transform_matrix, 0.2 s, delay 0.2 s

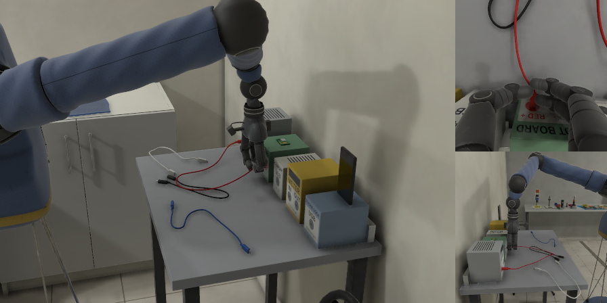R 770 -59 42, 4 0 -100, 5 100 0, 0, tips 0 -7 159, 15 7 161, -15 17 159. Camera 181 -1455 778, 31 86 -41, 94 -34 0
matrix: -0.998 0.055 0.042 0.770 0.054 0.999 -0.005 -0.059 -0.042 -0.003 -0.999 0.042; gripper: 0.000; thumb: 0.000 -0.007 0.159; index: 0.015 0.007 0.161; middle: -0.015 0.017 0.159

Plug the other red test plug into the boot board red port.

matrix: -0.997 0.059 0.044 0.777 0.059 0.998 -0.004 -0.060 -0.044 -0.002 -0.999 0.043; thumb: 0.000 0.009 0.146; index: 0.015 -0.009 0.151; middle: -0.015 0.004 0.153
